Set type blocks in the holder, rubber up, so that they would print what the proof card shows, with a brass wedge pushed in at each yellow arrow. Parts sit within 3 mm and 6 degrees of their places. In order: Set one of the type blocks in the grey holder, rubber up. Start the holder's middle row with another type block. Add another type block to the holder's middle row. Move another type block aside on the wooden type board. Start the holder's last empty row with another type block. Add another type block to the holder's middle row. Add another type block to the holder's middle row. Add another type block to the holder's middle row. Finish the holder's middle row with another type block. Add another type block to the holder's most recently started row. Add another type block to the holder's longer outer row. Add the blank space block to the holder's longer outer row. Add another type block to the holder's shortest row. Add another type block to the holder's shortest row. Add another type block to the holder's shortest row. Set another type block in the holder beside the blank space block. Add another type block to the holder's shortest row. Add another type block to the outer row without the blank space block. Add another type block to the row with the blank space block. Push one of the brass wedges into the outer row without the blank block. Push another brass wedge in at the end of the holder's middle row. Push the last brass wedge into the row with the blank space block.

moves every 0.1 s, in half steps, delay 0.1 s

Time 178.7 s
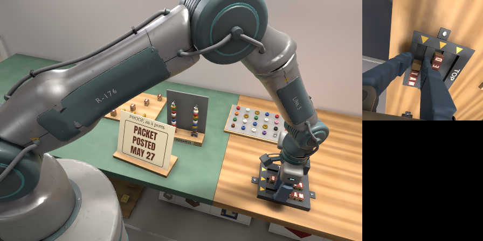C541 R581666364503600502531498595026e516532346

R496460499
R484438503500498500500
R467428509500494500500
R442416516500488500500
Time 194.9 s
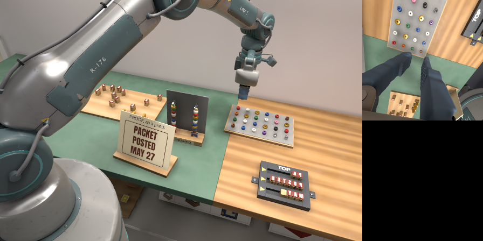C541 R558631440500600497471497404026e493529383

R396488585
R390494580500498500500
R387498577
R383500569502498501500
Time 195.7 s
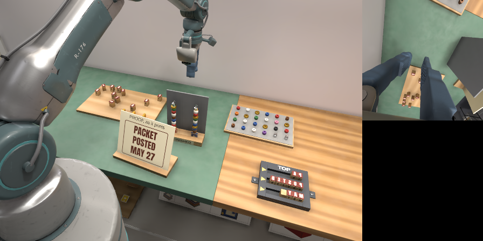C541 R512631474500600498473498404026e470526399

R369518538502498501500
R369522530
R368522525
R369526520
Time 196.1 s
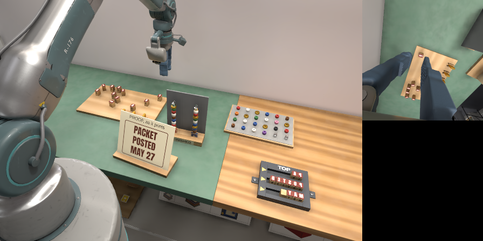C541 R488635482500600499474499403026e457525404

R367530515500498500500
R367534506
R368538501
R372542494502500501500
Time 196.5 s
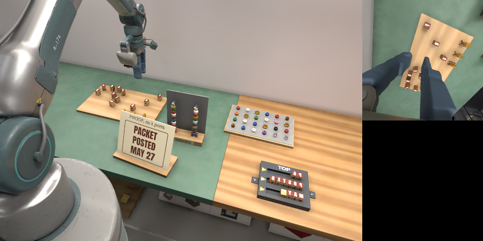C541 R458642486501600499475499403026e443526408

R382544491
R404546488
R429546487
R461538492500498502500
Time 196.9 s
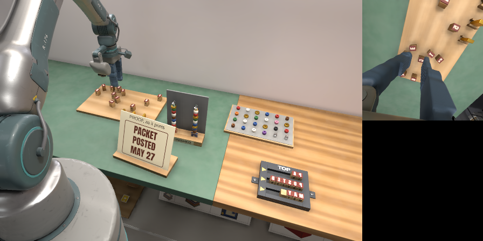C541 R435650486501600500475500403026e431528410

R484526496
R498512499
hold
hold
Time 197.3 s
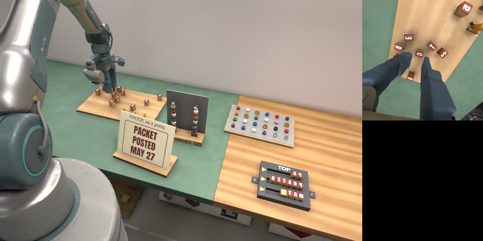C541 R428658484500600500476500403026e428531412

hold
R501498498
hold
R503498497
R503498497
hold
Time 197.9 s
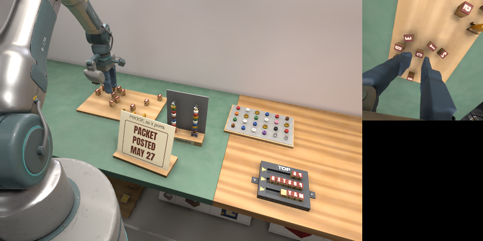C541 R428659484500600500476500403026e428531412

hold
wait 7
R500504498
R499514496500502500500
R500520498
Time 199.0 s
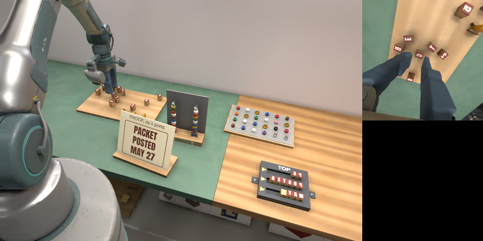C541 R428659484500600500475500403026e428532412

R500520500
R500518500
R500518500
R500514500
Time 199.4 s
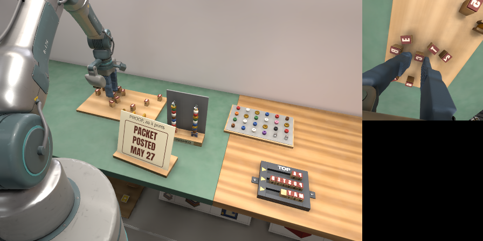C541 R428664485500600500475500403026e428535414

R500508498
hold
hold
R501498498
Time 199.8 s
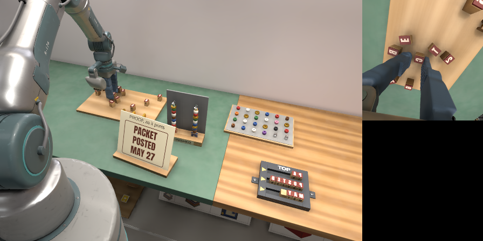C541 R428666485500600500475500403026e428536415

hold
hold
hold
R500496498500500500489
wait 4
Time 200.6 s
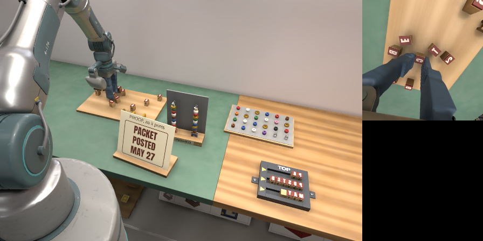C541 R428666485500600500475500403019e428536415

hold
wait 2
R500478498
R501460498
R506444499
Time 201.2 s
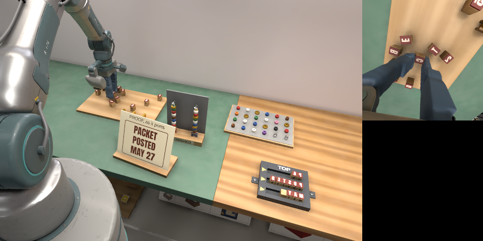C541 R428664485500600500475500403019e428536414

R516444500
R547446506
R579452509
R609456507498500500500
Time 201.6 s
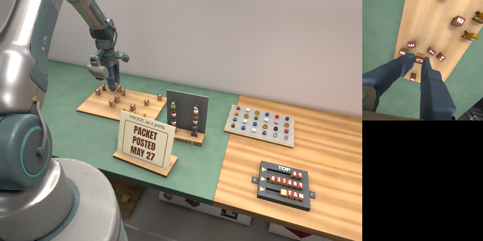C541 R435653486500600500475500403019e431529411

R625458503
R631462497498502500500
R632464491
R630468485498502499500
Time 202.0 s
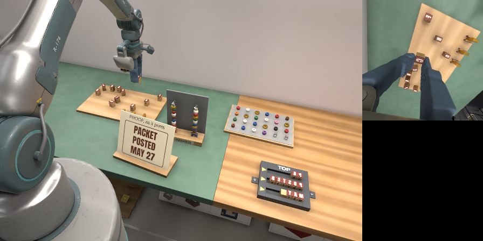C541 R460645486499600498474498403019e444528409

R629468480
R629470472498500499500
R627472466498500499500
R625474458498502499500
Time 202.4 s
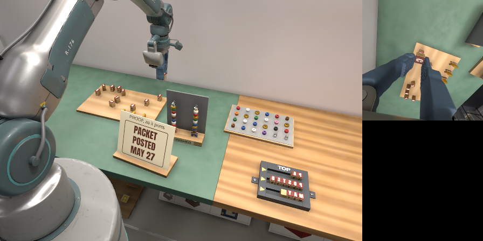C541 R488639482499600497474497404019e458528406

R624474452496502499500
R622476446
R618480440498502499500
R616482432498502499500
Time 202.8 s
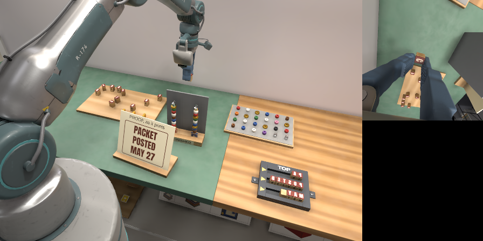C541 R511635473498600495473494404019e471529400

R612484427496502499500
R608488421
R605492415496502499500
R600494408
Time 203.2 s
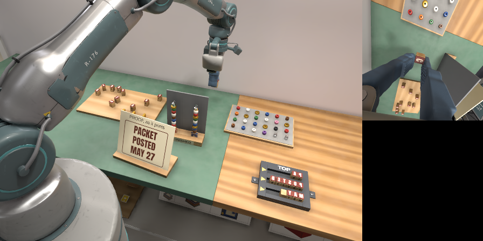C541 R538632456498600493471492404019e483530393

R597498405496502501500
R591502400
R585508395496500499500
R577514391
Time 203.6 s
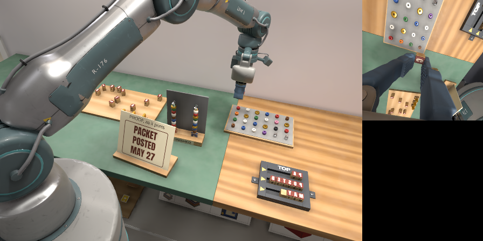C541 R559633436497599490471490405019e494532384

R572518388498502499500
R568522385498502499500
R564528382496502499500
R555536380
